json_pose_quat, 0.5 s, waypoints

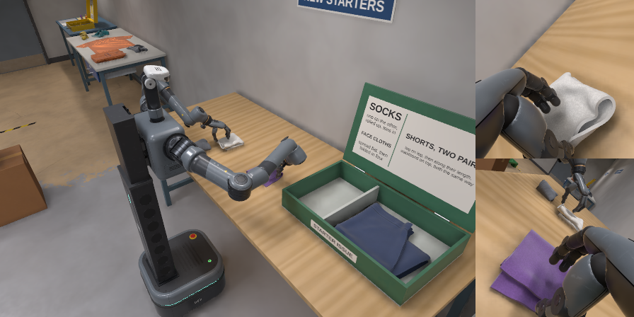R 502 -275 59, -3 23 -97, -8 97 23, 53, tips 17 12 124, 27 82 125, 6 82 124, -16 82 121. L 462 186 54, 11 -2 -99, -96 25 -11, 53, tips 16 -12 124, 27 -82 125, 6 -82 125, -16 -82 121. Base. Camera -310 -1376 1076, 40 72 -56, 85 -52 -6
{"right": {"position": [0.502, -0.275, 0.059], "rotation": [0.008, 0.042, -0.992, -0.117], "gripper": 0.053, "thumb": [0.017, 0.012, 0.124], "index": [0.027, 0.082, 0.125], "middle": [0.006, 0.082, 0.124], "ring": [-0.016, 0.082, 0.121]}, "left": {"position": [0.462, 0.186, 0.054], "rotation": [0.035, -0.611, 0.790, -0.041], "gripper": 0.053, "thumb": [0.016, -0.012, 0.124], "index": [0.027, -0.082, 0.125], "middle": [0.006, -0.082, 0.125], "ring": [-0.016, -0.082, 0.121]}, "base": [0.000, 0.000, 0.000]}

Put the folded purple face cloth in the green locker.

{"right": {"position": [0.503, -0.266, 0.114], "rotation": [0.004, -0.007, -1.000, -0.001], "gripper": 0.072, "thumb": [0.017, 0.003, 0.124], "index": [0.028, 0.091, 0.125], "middle": [0.006, 0.091, 0.124], "ring": [-0.017, 0.091, 0.121]}, "left": {"position": [0.481, 0.182, 0.114], "rotation": [0.003, -0.491, 0.871, -0.003], "gripper": 0.072, "thumb": [0.016, -0.002, 0.124], "index": [0.028, -0.091, 0.124], "middle": [0.006, -0.092, 0.125], "ring": [-0.017, -0.091, 0.121]}}
